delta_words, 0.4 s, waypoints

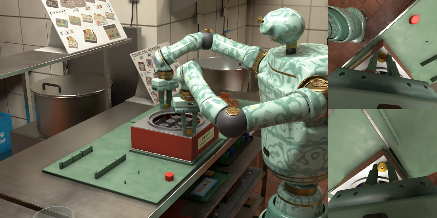R 1 579 1756, 0 100 0, 79 0 61, 25. L 86 576 1457, 0 100 -1, -99 0 -15, 25. Base. Camera 1567, 0 32 95, 100 1 0

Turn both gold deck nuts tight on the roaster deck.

R down 1 ccw 1 open 11 L left 1 away 1 tipaway 0 open 11 B500500500
